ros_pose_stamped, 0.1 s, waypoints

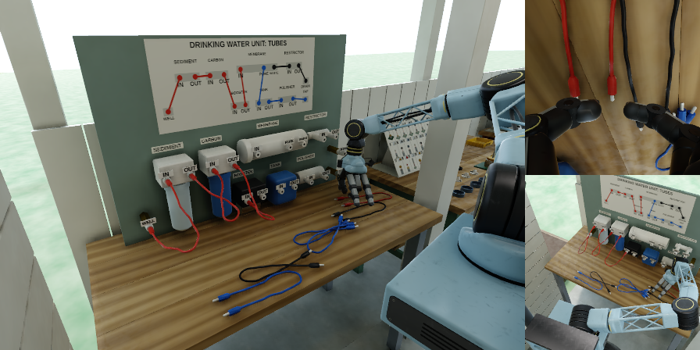R 643 -358 56, -2 14 -99, -89 45 9, 26, tips 0 -26 158, 30 125 157, 0 24 160, -30 125 157. Base. Camera 8 627 636, 71 -58 -39, -64 -76 -3
pose: {position: {x: 0.6435, y: -0.3576, z: 0.0560}, orientation: {x: -0.522, y: 0.850, z: 0.067, w: 0.027}}
gripper: {position: 0.0260}
thumb: {thumb_x: 0.0000, thumb_y: -0.0257, thumb_z: 0.1580}
index: {index_x: 0.0303, index_y: 0.1248, index_z: 0.1566}
middle: {middle_x: 0.0000, middle_y: 0.0235, middle_z: 0.1602}
ring: {ring_x: -0.0303, ring_y: 0.1247, ring_z: 0.1569}
base: {forward: 0.0000, left: 0.0000, turn_left: 0.000}

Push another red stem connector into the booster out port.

pose: {position: {x: 0.6398, y: -0.3610, z: 0.0437}, orientation: {x: -0.448, y: 0.892, z: 0.044, w: 0.044}}
gripper: {position: 0.0258}
thumb: {thumb_x: 0.0000, thumb_y: -0.0256, thumb_z: 0.1581}
index: {index_x: 0.0303, index_y: 0.1254, index_z: 0.1561}
middle: {middle_x: 0.0000, middle_y: 0.0244, middle_z: 0.1604}
ring: {ring_x: -0.0303, ring_y: 0.1246, ring_z: 0.1569}
